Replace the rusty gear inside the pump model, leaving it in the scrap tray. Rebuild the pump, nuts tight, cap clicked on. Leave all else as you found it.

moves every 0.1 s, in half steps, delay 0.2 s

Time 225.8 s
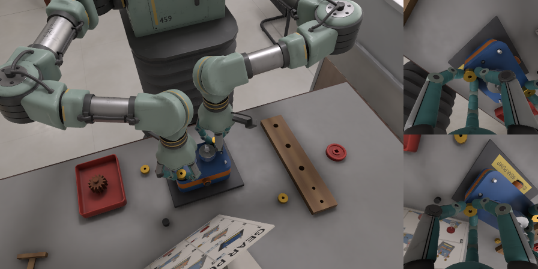C553 R480671346500600500592500540020t500481645i517502644m488514645e410601354 L503672371500600500510500400019t500517644i512485645m483498644e568602395

R500496502498380500500 L500496502498380500500
R500498502498380500500t500500501i496505500m500494499 L502498502500378500500t500500501i501506500m505494500
R501498504498416500500t500508497i485498494m510488494 L503498504500416500500t500492497i491512495m515501495
R500498502500468500500t500515493i476492488m519484488 L501498504500468500500t500484492i481516488m523508488
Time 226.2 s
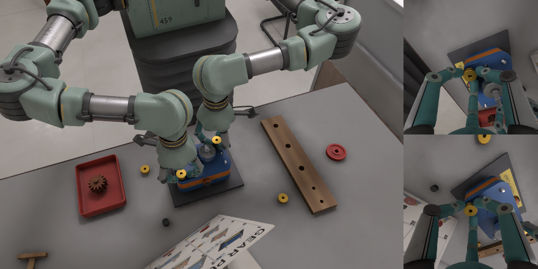C553 R479671346500600500565500576024t500480645i519504645m486515645e411599354 L503671371500600499553499415024t500519645i515484645m481497645e568606395

R502498502500536500500t500517491i475488485m523485485 L500498502500536500500t500482490i477514485m524514484
R502496502500588500500t500511495i483493491m516489490 L502498502500590500500t500483491i477512486m522515485
R502496502500620500500t500512494i481493490m517488489e502520498 L502498502500620500500m522512486
R500496502500622500500t500514493i476495488m517485488 L500496502500622500500i481515487m523508487e495468497
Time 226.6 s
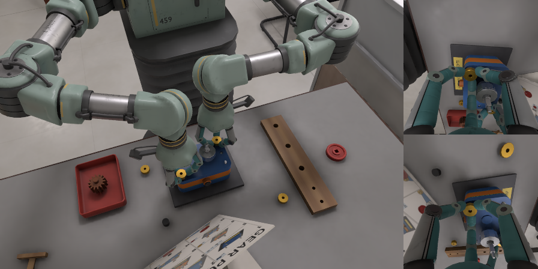C553 R479671346501600499541500591019t500482644i516505644m486511645e411598354 L503671371500600500575500433019t500517645i515488645m484496644e568609395

R500496502500586500500t500517492i473495486m516481487 L498496502500586500500i486518488m525503487
R499498504500542500500t500517491i472496485m514479487 Li488521489m526500488
Ri475499487m512477487 L501494504i489524489m522497491
R502494500i476500488m512475487 Li489525488m521495491
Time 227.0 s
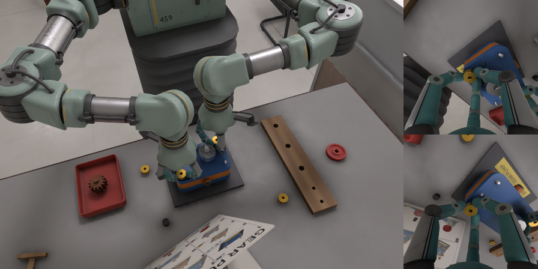C553 R479672346500600500590500544019t500481645i517500644m492515643e411602354 L503672370500600500514500401019t500516644i507481643m484505642e568603395

hold
R500498502i476501488m511473486 Li490527487m522494491
hold
R500496502500500500500i475502488m511472486 Lt500484491i491529487m522492491
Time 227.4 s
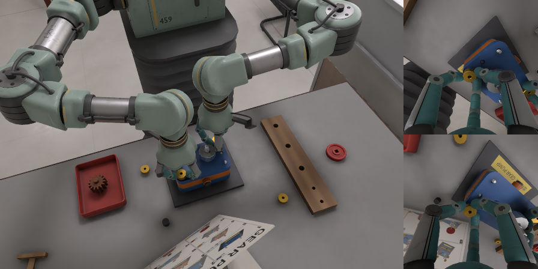C553 R479672346500600500592500539018t500482645i515500643m492516644e410602354 L503672370500600500509500400018t500516644i507482643m485506642e568603395

hold
Rt500514493i479502491m513477487 Lt500486493i488524488m518497492
Rt500506497i492499497m506492496 Lt500494497i494510496m507500497
R502494498498496500500t500499500i501499500m500501500 L503496504500496500500t500501500i500499500m499500500
R502494498498462500500t500498500i502500500m499501500 L503496504500462500500t500502500i502499500m499499500
R502496498500418500500t500499500 L503496504500418500500t500502500m499498500
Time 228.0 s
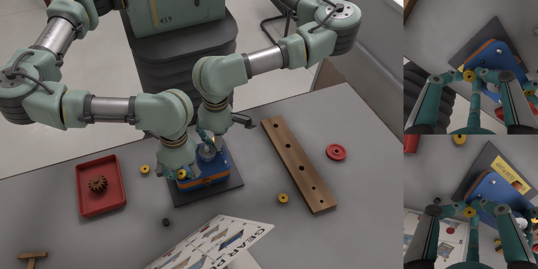C553 R479672347500600500592500539018t500481645i514501644m491515644e410602354 L503672370500600500509500400019t500516644i508482643m485506642e568603395

R502496500500382500500 L503496504500384500500
R500498500500374500500t500497501i499508502m494493502 L503496504498376500500t500504502i506506502m501491503
R500496502498406500500t500503499i491503498m499490499 L500498502498408500500t500498500i503512500m509490501
R500496502498456500500t500511496i482496492m510485493 Lt500490496i492516494m518498494
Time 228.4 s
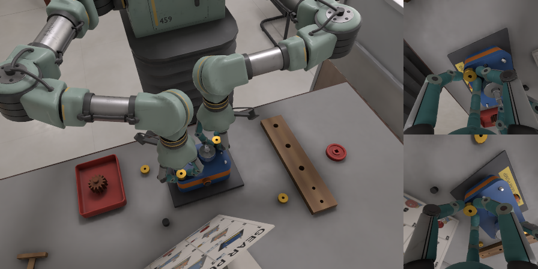C553 R480671346500600500568500573024t500479645i519503645m490517644e411600354 L503671371501600500549500413024t500519645i510481644m482505643e568606395

R500498502500524500500t500519491i474488484m522483485 L502500500500522500500t500481491i480518486m526509484
R502498500500580500500t500516492i477489486m522486486 L504500501502580500500i478516485m525512483
R502496502500616500500m521486486 L504498501502616500500m525510484
R500496502500626500500t500515492i474492485m520483485 L502498502500626500500t500485492i481518486m526507485
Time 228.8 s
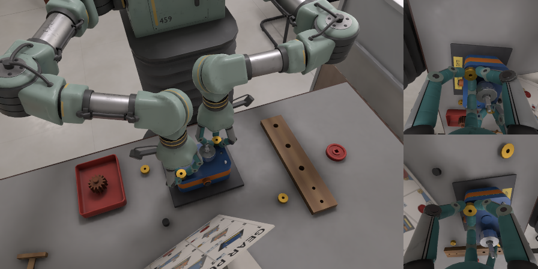C553 R479671346500600499538501592020t500481645i516506645m486511645e411598354 L503671371500600499576499435019t500518645i514488645m485496645e568609395

R500496502500594500500i472496485m516480486 L500498502500596500500i485521487m528504485
R501496504500550500500i471499485m514478486 Li488523488m529502485
Ri473502487m512475487 L505496503500516500500i489526487m526498487
Ri474503487m512473486 Li489527487m525495488
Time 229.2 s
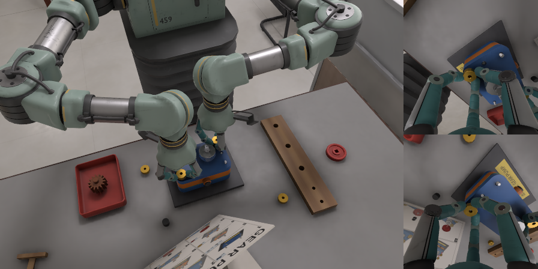C553 R479672346500600500589500545019t500482644i516498644m492516644e410602354 L503671370500600500516500401018t500517644i507482643m485503643e568603395

Ri474504488m512472486
R502498502500500500500 Lt500485492i490529487m526493488
Rt500515492i475502487m511471485
Li491530486m527492488
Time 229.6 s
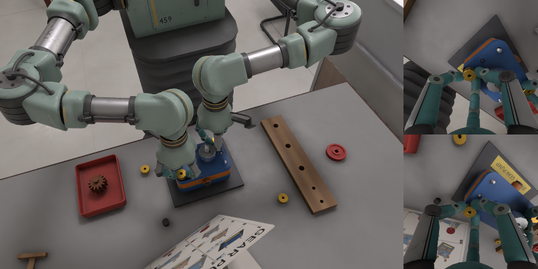C553 R479672347500600500592500539017t500482644i514501644m492516644e411603354 L502671371500600500509500400018t500516644i507482643m486504643e568603395

Li491531486m527491488
Ri478500489 Lt499485492i492532486m527490488
R502496498t500508497i491498496m506486494
R501496496498498500500t500499500i500499500m501500500 Li492533485m528488488
R501496494498470500500t500499500i501501500m499501500
R501496496498426500500
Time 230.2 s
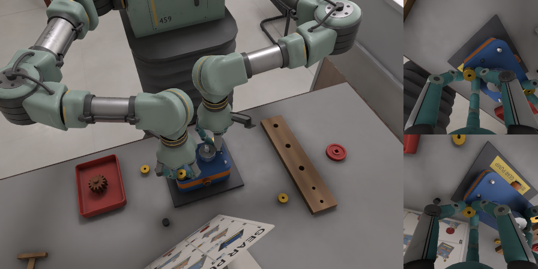C553 R479671347500600500592500539018t500481645i513502644m490515645e411603354 L502671371500600500510500400017t500516644i508483643m486504643e568603395

R502496498500388500500
R502498500500372500500t500498501i500503501m497497501
R502498502500396500500t500504499i490496496m504488497
R500498502498440500500t500512495i481490490m514483491
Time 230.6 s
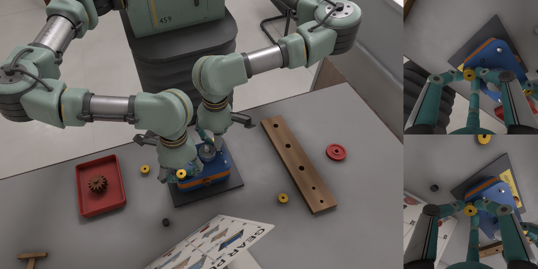C553 R479671346500600500564500577023t500479645i516507645m489516645e411600354 L502671371500600500510500401017t500516644i508483643m486503643e568603395

R500498502498506500500t500518491i474486483m522481484
R502498500498568500500i476486484m523484484
R502498498500610500500i478487485
R502496498500626500500t500516493m520485486
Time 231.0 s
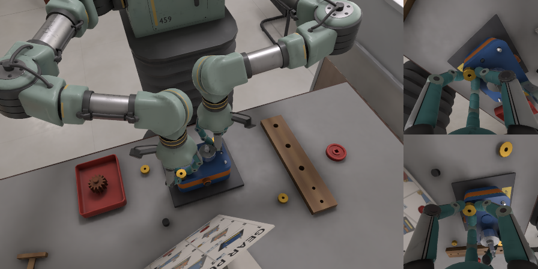C553 R479671346500600500542500591020t500480645i514508645m487512645e411598354 L502671371500600500510500401017t500516644i509483643m486503643e568603395

R500496500500602500500t500508497i488495494m508491495 Lt499485491i492534485m529488487
R500496502500558500500t500499500i498503500m496499501 Lt499485492
R502496500498492500500t500498500i500504501m494499501
R502496500498430500500
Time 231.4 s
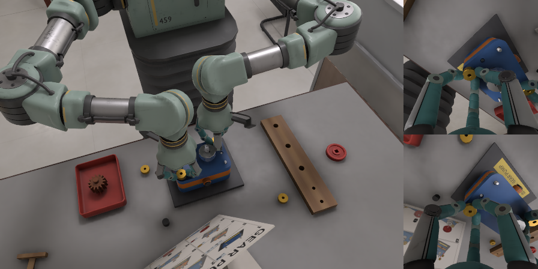C553 R479672346500600500590500543019t500481645i516502645m494517644e411603354 L502671371500600500510500401017t500516644i510483644m486502643e568603395

R502496500500388500500i499503500
R502498502500372500500t500498501i500504501m496496501 Lt499485492
R500498502500398500500t500501502m493494502
R500498502498444500500
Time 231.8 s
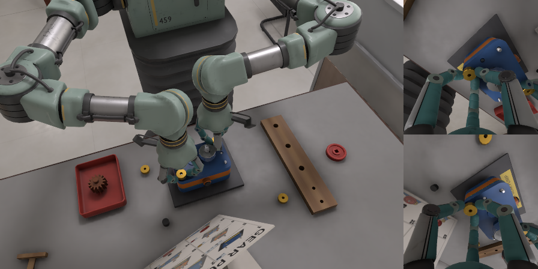C553 R479671346500600500563500577024t500479645i517509646m488516645e411601354 L502671371499600500510500401017t500516644i510483644m486502644e568603395

R501498504500510500500t500503501 Lt499485492
R503498504500570500500t500504498i493496497m506496497 Lt499485492
R503496504500612500500t500511495i484490492m516491492e500522498 Lt499485492
R502496502500628500500t500517492i477486486m523487487 Lt499485492
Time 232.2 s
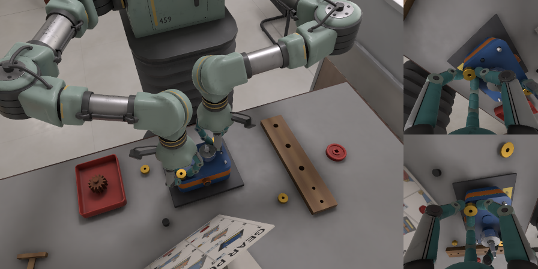C553 R479671346501600499542500591025t500480647i517510647m482510647e411599354 L502671371499600500510500401017t500516644i511484644m486502644e568603395

R502496502500602500500i478489487m520486487 Lt499485492
R500496502500558500500t500514493i478493489m515483490 Lt499485492
Rt500515492i475494487m513481489 Lt499485492
Rt500517492i473493486m514479488 Lt499485492
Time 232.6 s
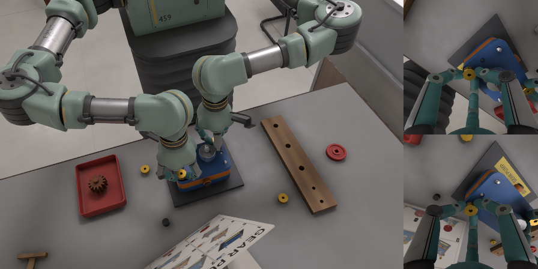C553 R480672346500600499590500543020t500481646i517505646m489513645e411603354 L502671371499600500510500401017t500517644i511484644m486501644e568602395

R501496504t500516492i473493485m514478487 Lt499485492
Ri474494486m513478488 L503498504500500500500t499485492
Rm513478488 Lt499485492
Lt499485492
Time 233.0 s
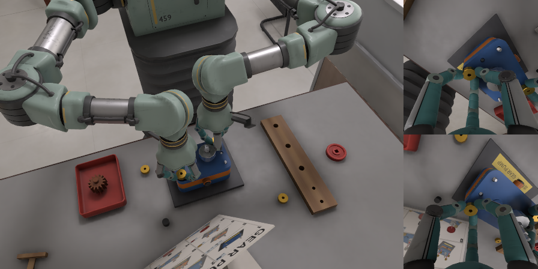C553 R480671346500600499592500539020t500481646i517506646m488513645e410603354 L502671371499600500510500401017t500517644i511484644m486501644e568602395

Ri474495486m513477487 Lt499485492i488532484
Lt499485492
Rt501516492m512476487 L500498502500500500500t499485492
Lt499485492
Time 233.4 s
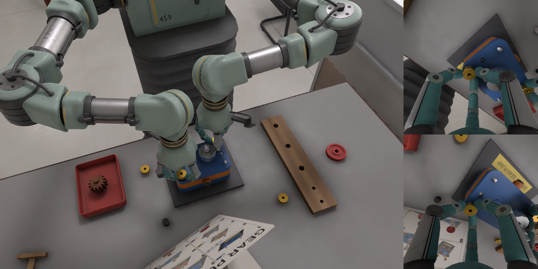C553 R480671346500600499592500540019t500481646i516506646m487512646e410603354 L502671371499600500511500401017t500517644i513485644m487501644e568603395

Lt499485491
hold
L500498502500500500500
Rt501516492i476494487m513476487
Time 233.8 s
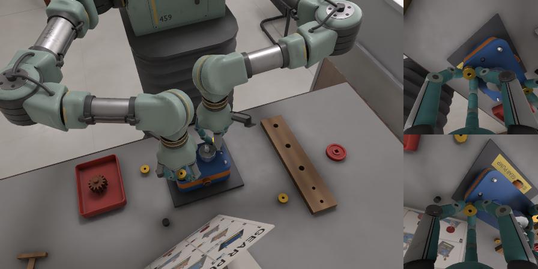C553 R480671346500600499592500540019t500481646i515507646m486510646e410603354 L502671371498600499513500401017t500517644i514485645m487500644e568603395

hold
hold
Rt501513494i483494491m513483490 L506498501500508498500t499488494i486523487m520496491
Rt500504498i494498497m504494497 L512498498499510496500t500495498i495507497m504503498
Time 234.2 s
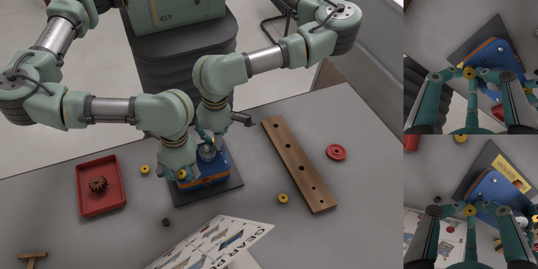C553 R480671346500600499592500540019t500481646i514508646m486510646e410603354 L501671371498600500514500401017t500517644i515486645m488499644e568603395

R498496500t500499500i501500500m500501500 L514498498499510496500t500499499i500498500m494509500
R498494500 L512496496
R498478502500500500500t500498500i501500500m499499500 L508480499500502498500t500500499i504499500m497506499
R497462505500494500500t500497500i502500499m498499499 L508456499t500502500i504499501m499503499
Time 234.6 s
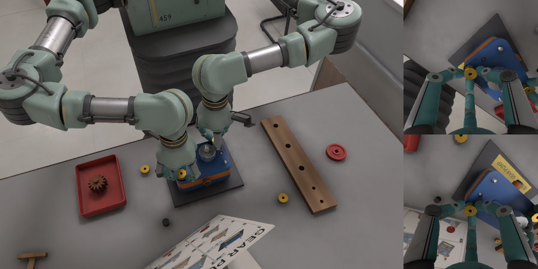C553 R479671346500600499592500540023t500480646i515509646m485512647e410603354 L502671371499600500510500400021t500520645i513485645m487492645e568602395

R482448513500466500500t500495500i506503499m494501499 L515422492500494500500t500503500i504499500m499503498
R461450525500432500500i506504500m494502500 L529408481500486500500t500502500i502500500m498500499
R444466531500406500500 L561442454500466500500t500502501i503502501m494494501
R439484534500394502500t500499501i503502501 L593494426500448500500t500503501i503502501m494493502
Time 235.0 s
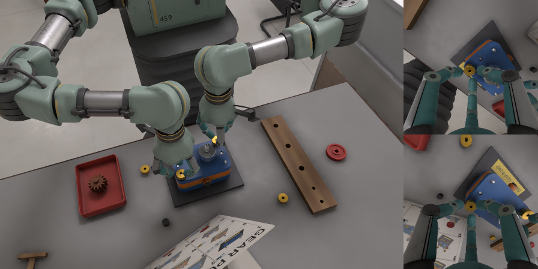C553 R478665347500600500586500551030t500476646i519511645m481513646e409600354 L504662369500600500512500401026t500522645i518484645m484496644e569597395

R437502535500390502500 L617538408500436500500t500503502i504502502m495493502
R439512534500388502500m499500500 L622556405500436500500t500503501
R437526535500388500500 L613562413500440498500m499497501
R437540537500390500500 L603564422498444498500
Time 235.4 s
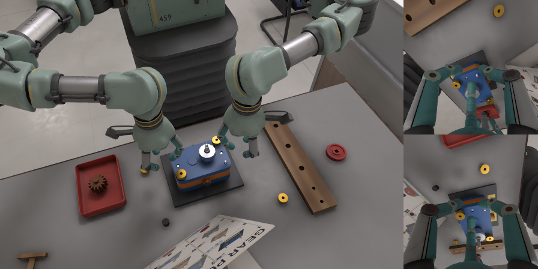C553 R466663353500600500536500593036t500474647i523513646m478514646e398593357 L521662356500600500543500410034t500525646i522486646m478489646e575595399

R441552534500396500500 L585558436498454498500
R448556531500410502500e468512513 L571550448498462498500
R463550522500434502500 L550536461498472498500
R478540516500458500500 L536526474498480500500
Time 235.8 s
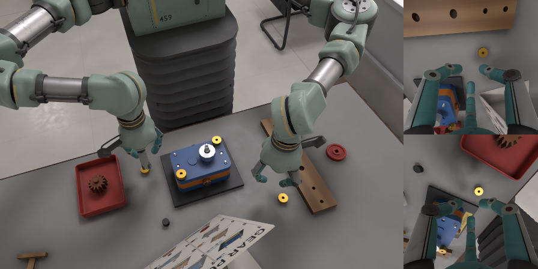C553 R455671359501600500469500595036t500474647i523513646m477514646e387594361 L539673341500600500571500429037t500526646i523486647m477487647e577603400

R489522508500480500500 L520510485498490500500
hold
L500498502
hold
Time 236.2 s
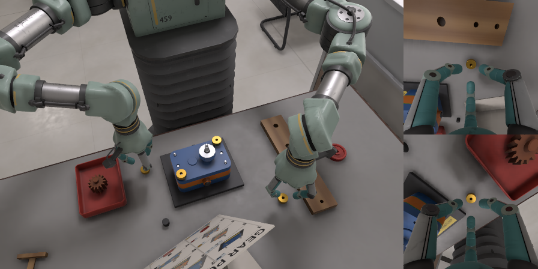C553 R451678361500600500445500584036t500474647i523513646m477514646e384596363 L546678336500600500578500438037t500526646i523486647m477487647e576608400

hold
R503518504 L501518504
R503538504 L499540504
R501552504 L499554504
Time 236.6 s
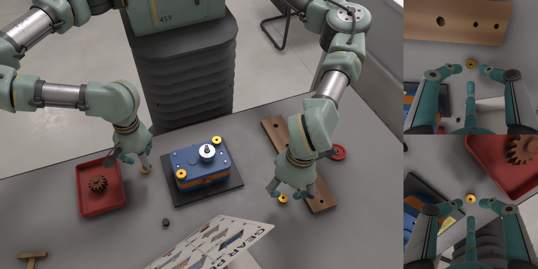C553 R451678361500600500446500584036t500474647i523513646m477514646e384596363 L546678336500600500578500438037t500526646i523486647m477487647e576608399

R500550502 L500550502
R500540502 L500538502
R502528502t500505500i497498500m503498500 L498526502t500497501i496503500m504502500
R503514504t500506500i496498500m504497500 L499514504t500496501i495504500m505503500
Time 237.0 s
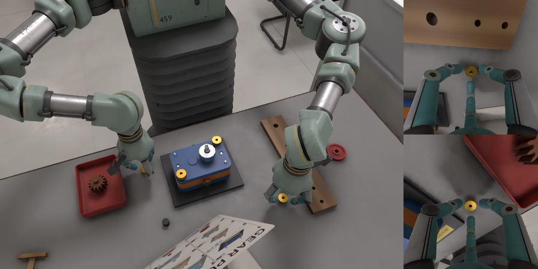C553 R451687361500600500446500584037t500474647i523513646m477514646e385602362 L546687336500600500578500438037t500526646i523486647m477487647e575613399

Rt500506500i496498500 Lt500495500
Rt500504500i496498500m504497500
Rt500501500i498499500m502499500 Lt500494498i494504497m506503497
Rt500505498i494496498m506497498 Lt500489496i487507494m512507494
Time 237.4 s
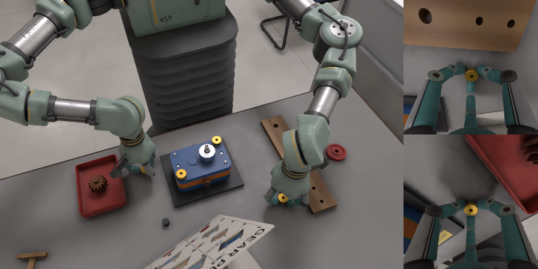C553 R451690361500600500446500584027t500480647i519511646m481511646e386604362 L545690336500600500578500438027t500522647i518490647m482489647e574615399

Rt500510496i489493495m510494495 Lt500489495i486508493m514508493
Rt500507497i492495496m507496496 Lm512507494
R500494502t500508496i491494495m508495496 L500494502m512507494
R500480502t500509496i490494495m509494496 L500480502
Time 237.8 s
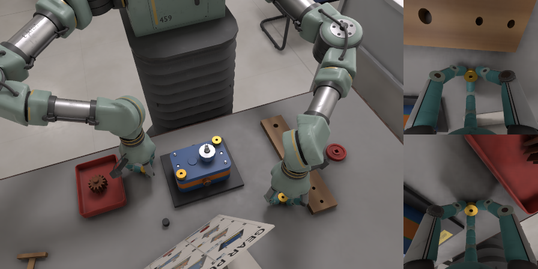C553 R451690361500600500446500584021t500482646i517510646m484510646e386604362 L545691336500600500578500438021t500519646i516491646m484491646e574616399

R500466502t500510496i489493494m510494495 L500464502i487507493m513508494
R500458502 L501456504t500490496m513508493
R500460502 L501460504i486507493
R500472502 L501474504i486508493m514508493
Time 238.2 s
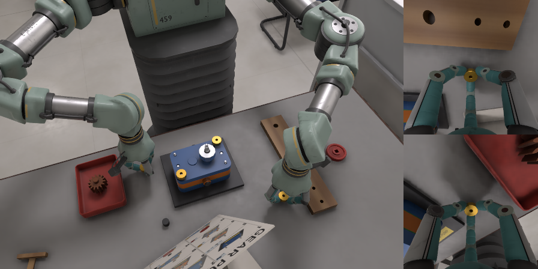C553 R451687361500600500446500584021t500482646i516510646m484509645e385603362 L545687336500600500578500438021t500519646i516491646m484491646e574614399

L500486502t500489495i486508492
Lm515508492
Lt500488495i485508492
hold
